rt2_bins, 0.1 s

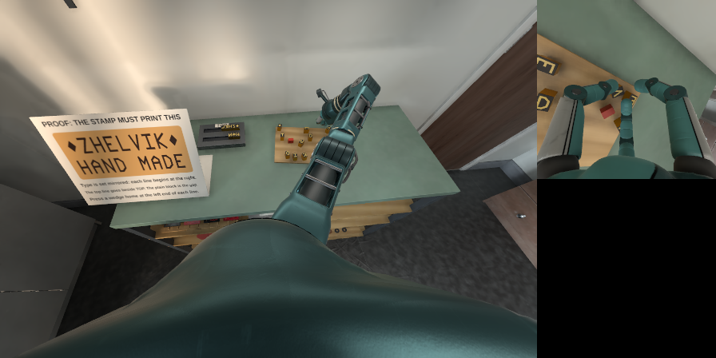R 662 -338 58, 41 -28 -87, -13 -96 25, 28, tips 0 -23 153, 19 11 152, -19 11 153. Base. Camera 97 -7 599, 50 -5 -86, -11 -99 0

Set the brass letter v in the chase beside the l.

0 128 128 124 128 128 128 206 128 128 128 128 128 128 128 128 128 128 128 128
